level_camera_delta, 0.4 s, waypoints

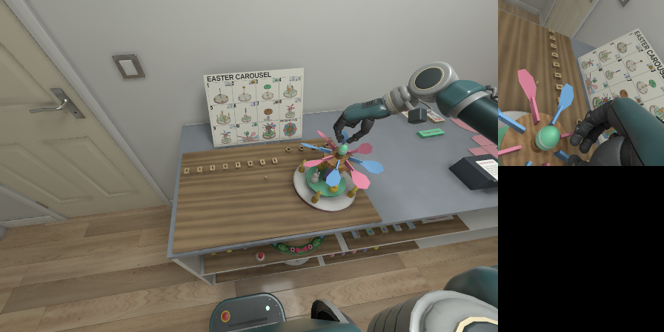R 302 401 423, 0 100 -1, -89 0 45, 9, tips 15 36 123, 23 61 125, 6 59 124, -10 40 65, -22 39 58. Base. Camera 618, 0 78 62, 100 0 0

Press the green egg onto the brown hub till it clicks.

R500524502500499500507t500495501i500501501m500503500r500500502l500501501 B500500501
